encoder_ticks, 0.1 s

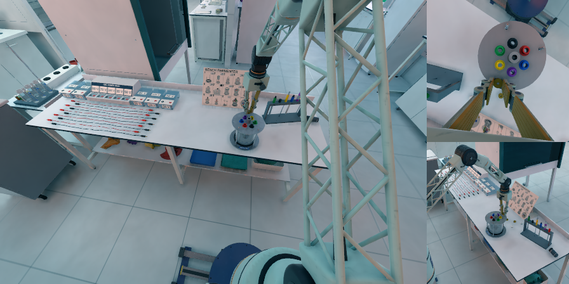R joints -9 50 87 0 44 165, 901 136 204, -1 0 -100, -40 92 1, 27. Torso joints 241. Base. Camera 55 224 865, 62 11 -78, 18 -98 0
1948,2616,3033,2052,2545,3923,27,241,0,0,2048

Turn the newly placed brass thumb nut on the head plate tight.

1948,2614,3035,2051,2543,3689,42,242,0,0,2048
